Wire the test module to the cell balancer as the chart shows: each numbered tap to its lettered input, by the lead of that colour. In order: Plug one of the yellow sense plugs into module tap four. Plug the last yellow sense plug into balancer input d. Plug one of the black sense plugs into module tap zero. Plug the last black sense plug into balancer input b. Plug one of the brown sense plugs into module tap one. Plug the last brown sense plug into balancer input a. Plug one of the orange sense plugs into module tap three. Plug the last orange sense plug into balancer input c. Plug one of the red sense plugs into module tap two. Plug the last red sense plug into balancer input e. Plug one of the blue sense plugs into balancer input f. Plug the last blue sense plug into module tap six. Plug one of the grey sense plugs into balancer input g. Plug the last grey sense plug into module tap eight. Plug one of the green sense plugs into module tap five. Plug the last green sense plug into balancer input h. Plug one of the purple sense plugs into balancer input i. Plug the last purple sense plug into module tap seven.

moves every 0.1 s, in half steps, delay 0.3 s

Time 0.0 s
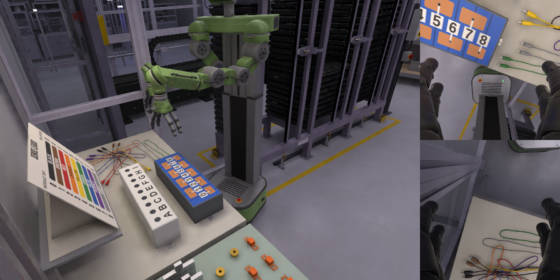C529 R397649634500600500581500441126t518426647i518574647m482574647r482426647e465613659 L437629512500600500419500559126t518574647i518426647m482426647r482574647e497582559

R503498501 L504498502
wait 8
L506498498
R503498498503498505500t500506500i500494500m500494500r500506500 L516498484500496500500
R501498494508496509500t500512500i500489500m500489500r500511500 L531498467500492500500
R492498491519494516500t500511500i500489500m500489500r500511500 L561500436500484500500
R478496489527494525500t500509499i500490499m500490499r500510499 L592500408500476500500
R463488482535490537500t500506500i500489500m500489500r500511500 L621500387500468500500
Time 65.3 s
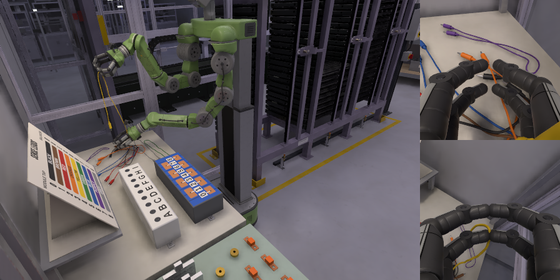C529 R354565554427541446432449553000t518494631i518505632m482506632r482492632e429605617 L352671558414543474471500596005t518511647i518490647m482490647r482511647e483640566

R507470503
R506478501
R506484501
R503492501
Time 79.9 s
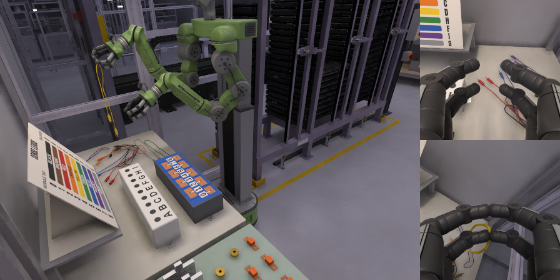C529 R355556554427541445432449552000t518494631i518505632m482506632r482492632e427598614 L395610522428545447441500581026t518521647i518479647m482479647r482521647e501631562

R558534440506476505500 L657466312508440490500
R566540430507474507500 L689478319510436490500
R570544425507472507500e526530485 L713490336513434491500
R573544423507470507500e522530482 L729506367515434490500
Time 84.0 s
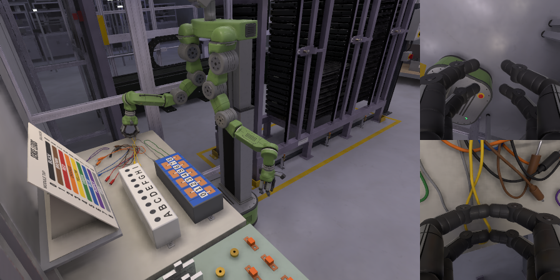C529 R358680593480598490412478459000t518494631i518505632m482505632r482492632e438631636 L562729509500600499447499415026t518521647i518479647m482479647r482521647e512641562

Rt500458518i500549518m500548518r500454518
Rt500446512i500559511m500564510r500440510
Rt500454501i500551500r500452501
Rt500473497m500527496r500474496
Rt500487497m500510497r500489497
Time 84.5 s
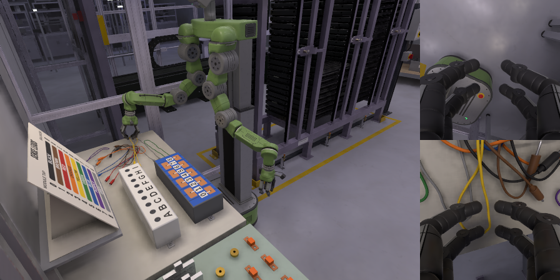C529 R358680593480598490412478459032t518474646i518523647m482523647r482475646e438631636 L562729509500600499447499415026t518521647i518479647m482479647r482521647e512641562

Rt500495498
Rt500497498
hold
Rt500499500
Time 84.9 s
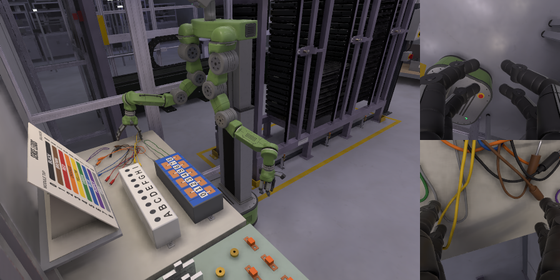C529 R358680593480598490412478459126t518427647i518573647m482573647r482427647e438631636 L562729509500600499447499415026t518521647i518479647m482479647r482521647e512641562

Rt500500501
hold
R500496500t500503500i500498500m500498500r500502500e499490498 Le502488496
R500484500t500509500i500493500m500492500r500508500
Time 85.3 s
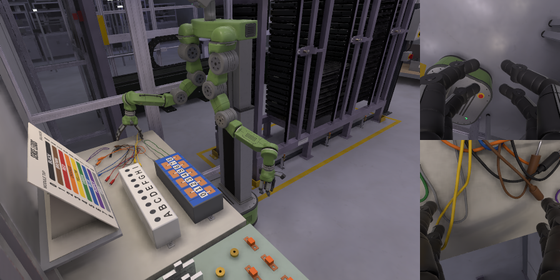C529 R358680593480598490412478459126t518425646i518573647m482574647r482426647e438631636 L562729509500600499447499415026t518521647i518479647m482479647r482521647e512641562

R502468499t500512500i500489500m500488500r500512500
R503462501t500511500i500490500m500489500r500511500
R499458503t500508499i500490499m500489499r500511499
R501474504t500506500i500490500m500489500r500511500
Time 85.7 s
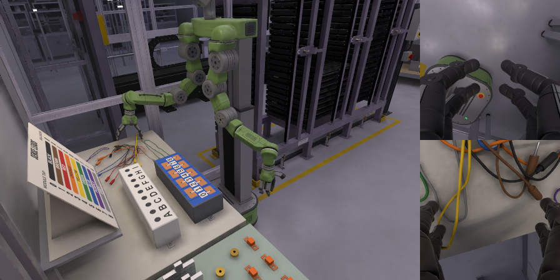C529 R358679593480598490412478459125t518429647i518570647m482570647r482430647e438630635 L562729509500600499447499415026t518521647i518479647m482479647r482521647e512639561

Rt500505500i500490500m500488500r500511500
R501498502t500506500i500489500m500487500r500512500
Rt500507500i500489500m500488500r500511500
Rt500508500i500489500m500488500r500512500
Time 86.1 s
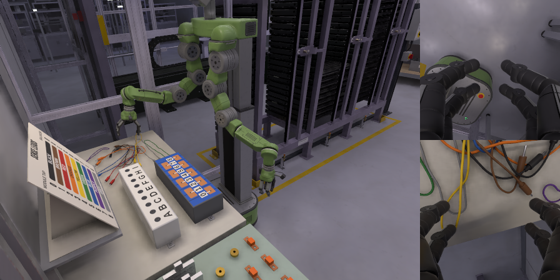C529 R358672593480597490412478459098t518442647i518556647m482555646r482445647e437628635 L562729509500600499447499415026t518521647i518479647m482479647r482521647e512639561

Rt500508500i500489500m500488500r500512500
Rt500509500i500489500m500488500r500512500
R499500503t500509500i500488500m500488500r500512500
Rt500510500i500488500m500488500r500512500
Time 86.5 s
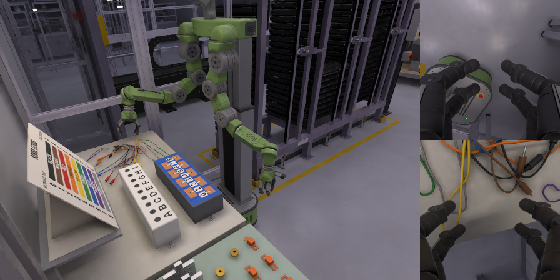C529 R358672593480598490412478459077t518450647i518544647m482541647r482458647e437627635 L562729509500600499447499415026t518521647i518479647m482479647r482521647e512639561

Rt500512500i500487500m500488500r500512500
Rt500512500i500487500m500495500r500507500
Rt500512500i500494500m500495500r500506500
Rt500513500i500494500m500496500r500504500
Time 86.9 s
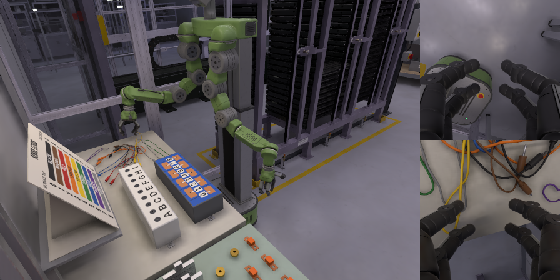C529 R358672593480598490412478459049t518463647i518528647m482525647r482474647e437627635 L562729509500600499447499415026t518521647i518479647m482479647r482521647e512639561

Rt500502499i500495498m500495499r500505499 B502504507
Rt500501500i500498500m500499500r500502500 B505511521
Rt500501500i500499500m500499500 B508521539
Rt500506499i500495499m500495499r500505499 B510529554
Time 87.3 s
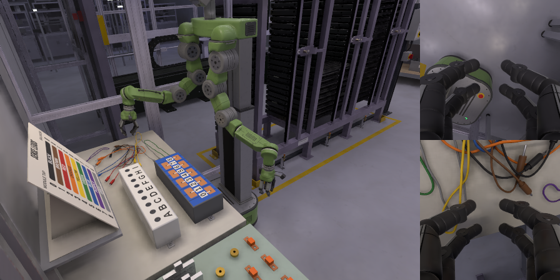C529 R358672593480598490412478459026t518477647i518519647m482519647r482481647e437627635 L562729509500600499447499415026t518521647i518479647m482479647r482521647e512639561

Rt500501500i500500499m500499500r500500499 L503504493503500501500 B512534564
Rt500501500i500500499r500500499 L504504495 B513536568
Rt500502501i500503501m500502501r500497501 B513536566
B512532560
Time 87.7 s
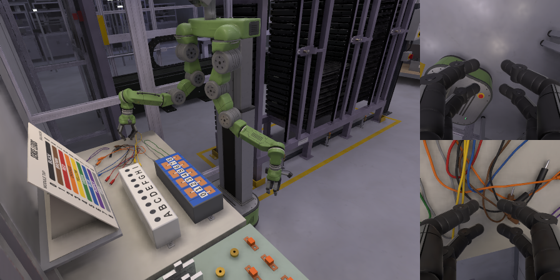C529 R362672572482597488416478450020t518480646i518516647m482516646r482484647e437628621 L574728508501600499456499410026t518521647i518479647m482479647r482521647e519639554

Rm500501500r500499501 B509525548
B506516532
B503508514
hold
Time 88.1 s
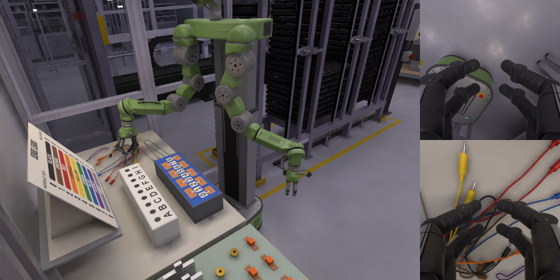C529 R377672530484598485427478435018t518483647i518517646m482516647r482483647e440627593 L596729507500600500473500404026t518521647i518479647m482479647r482521647e533639543

hold
L498498501
hold
hold
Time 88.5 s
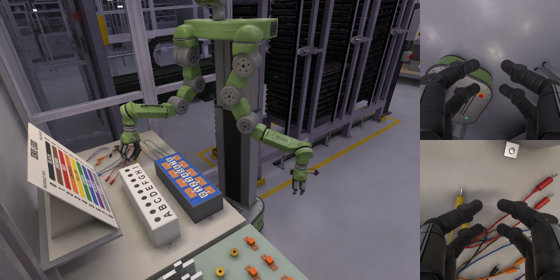C529 R383672519485598484431478431018t518484647i518517647m482516646r482483647e442628585 L603729509500600500479500402026t518521647i518479647m482479647r482521647e538639541

hold
hold
hold
hold
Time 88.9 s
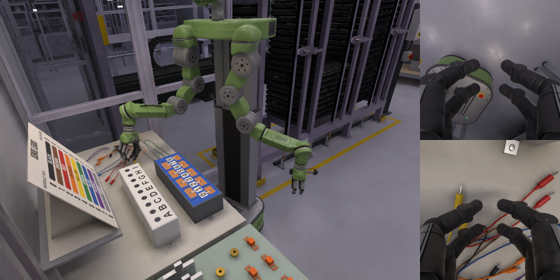C529 R382672519485598484431478431018t518484647i518517647m482516646r482483647e442627585 L603729508500600500479500402026t518521647i518479647m482479647r482521647e538639541

R499498503497500495500
R499496503492500491500
R497496507485498481500
R498498511478496472500
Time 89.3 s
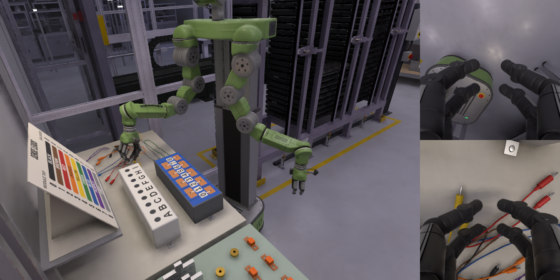C529 R382672519485598484431478431018t518484647i518517647m482516646r482483647e442627585 L603729509500600500479500402026t518521647i518479647m482479647r482521647e538639541

R496498515472496463500
R498502518470496460500
R500504522467496459500
R503506522466496458500
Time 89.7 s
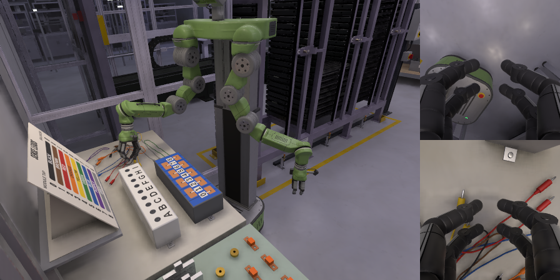C529 R382671520497597474429480432018t518484647i518517647m482516646r482483647e440627586 L603729508500600500479500402026t518521647i518479647m482479647r482521647e538639541

R506508523468498457500
R506510523469496456500
R506514523469496456500
R506514523469496458500
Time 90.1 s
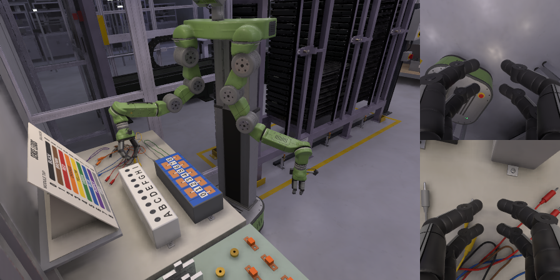C529 R383672523525585454426486434018t518484647i518517647m482516646r482483647e434625590 L603729509500600500479500402026t518521647i518479647m482479647r482521647e538639541

R509514523472498463500
R509512520477498467500
R510510515484498477500
R508508509491498487500
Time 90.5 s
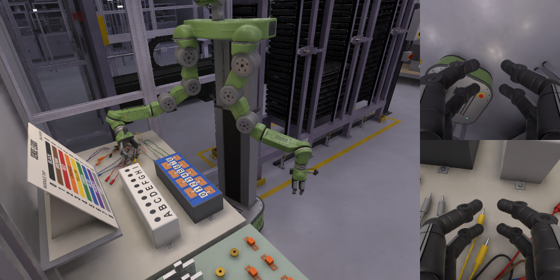C529 R385674527550561438425495434018t518484647i518517647m482516646r482483647e425624592 L603729509500600500479500402026t518521647i518479647m482479647r482521647e538639541

R506504505497500495500
R502500503499500498500
hold
hold
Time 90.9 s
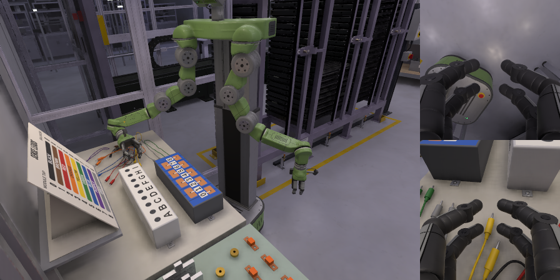C529 R387676530560542432425500434018t518484647i518517647m482516646r482483647e419624593 L603729509500600500479500402026t518521647i518479647m482479647r482521647e538639541

hold
hold
R503500501
hold
R503500501
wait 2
